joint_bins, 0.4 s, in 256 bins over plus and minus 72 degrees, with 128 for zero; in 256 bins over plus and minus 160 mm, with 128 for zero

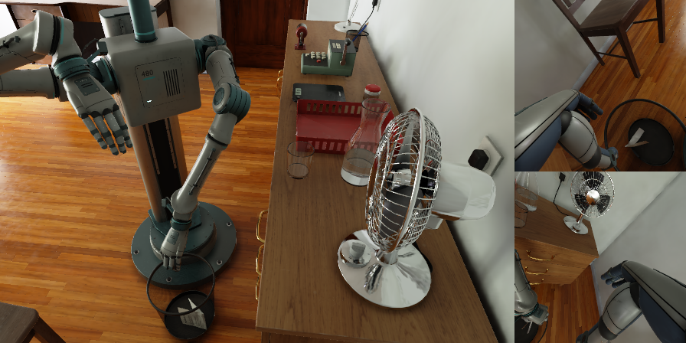R joints 161 78 57 129 73 96 -172, 417 -209 1013, 0 0 -100, 97 25 0, 93, tips 15 -10 122, 21 103 119, 4 105 123, -13 105 119, -28 101 98. L joints 87 -13 34 79 49 18 -114, 404 -140 486, -9 15 -99, -48 86 17, 61, tips 15 -9 122, 21 -86 123, 4 -86 123, -13 -86 119, -27 -87 105. Torso joints 647. Camera 1097 -268 1429, -63 41 -65, 54 84 1

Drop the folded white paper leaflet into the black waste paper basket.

128 129 126 130 127 127 129 255 128 128 128 128 128 128 128 128 128 128 128 128 128 128 128 126 128 127 126 127 128 128 168 128 128 128 128 128 128 128 128 128 128 128 128 128 128 128 99
